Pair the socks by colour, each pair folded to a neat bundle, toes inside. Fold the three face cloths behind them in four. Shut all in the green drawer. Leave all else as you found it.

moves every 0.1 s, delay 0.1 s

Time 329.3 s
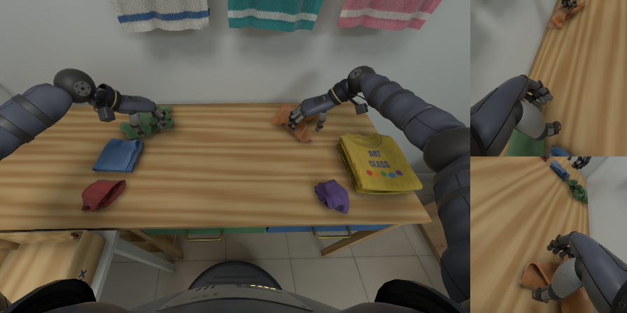C555 R567631375498600500400498503078t515500624i521593625m504593625r487594621l472594607e603572302 L435615359500600500423499436042t515482625i521424625m504425625r487423622l472422609e375570277 E500554

hold
hold
hold
R500504500
R499508500
R499512500
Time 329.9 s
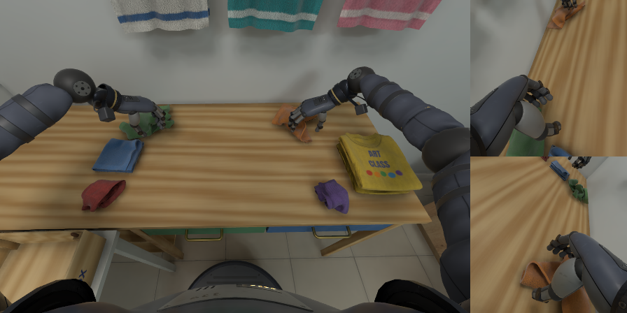C555 R567633375498600500400498503078t515500624i521593625m504593625r487594621l472594607e603573302 L435615359500600500423500436042t515482625i521424625m504425625r487423622l472422609e375570278 E500554

R500514501
R500514501
R500513500
R500510500
R500507500
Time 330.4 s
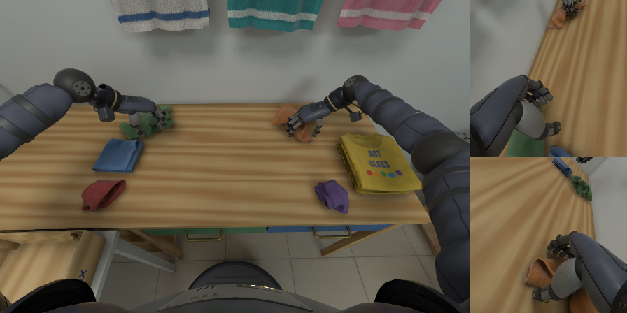C555 R567640375498600500400498503078t515500624i521593625m504593625r487594621l472594607e600576302 L435615359500600500423499436042t515482625i521424625m504425625r487423622l472422609e375570277 E500554

hold
R500501500
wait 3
R500501500
hold
hold
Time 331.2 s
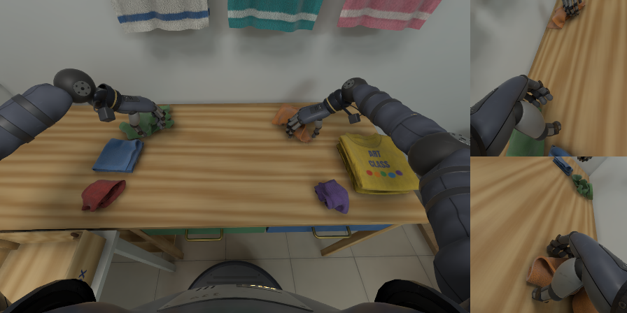C555 R567641376498600500400498503078t515500624i521593625m504593625r487594621l472594607e599576303 L435615359500600500423499436042t515482625i521424625m504425625r487423622l472422609e375570277 E500554

R500501500
hold
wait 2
Rt500506500i500495500m500495500r500494500l500498501
hold
Rt500505500i500495500m500495500r500494500l500497501
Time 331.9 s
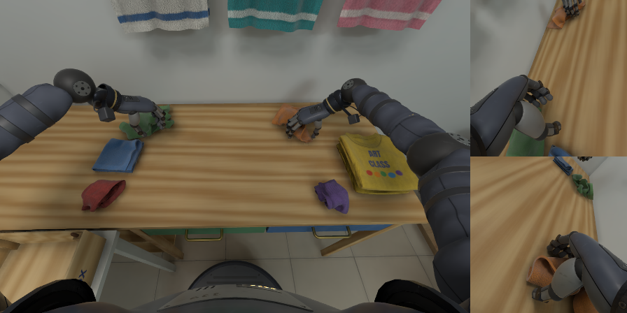C555 R567641376498600500400498503072t515503624i521590625m504591625r487590621l472594608e599577303 L435615359500600500423499436042t515482625i521424625m504425625r487423622l472422609e375570277 E500554

Rt500505500i500495500m500495500r500495500l500496501
R500501500t500505500i500495500m500495500r500495500l500495501
Rt500505500i500495500m500495500r500495500l500493501
R500502499t500505500i500495500m500495500r500495500l500494500
Rt500505500i500495500m500495500r500495500l500495500
